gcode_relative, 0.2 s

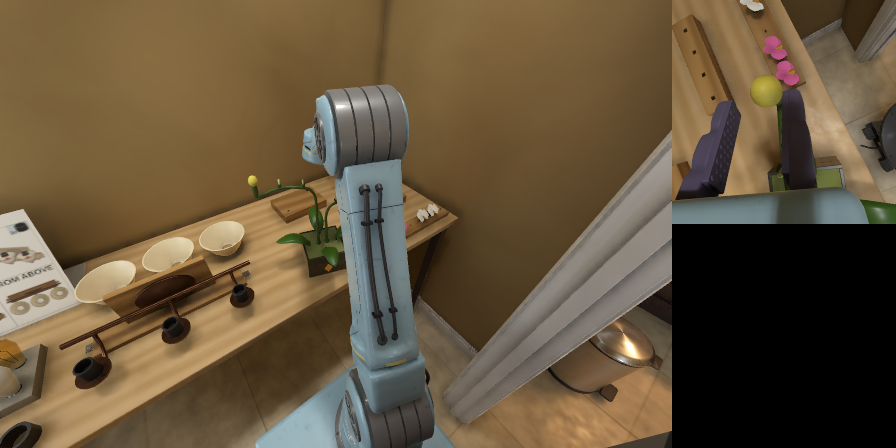R 467 -314 300, -24 -72 -65, -95 31 0, 32. Camera 9 136 696, 61 -43 -66, -58 -82 0

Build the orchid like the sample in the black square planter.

G91 G1 X-12.5 Y-14.8 Z8.7 A2.7 B-3.9 C2.9 S32.1
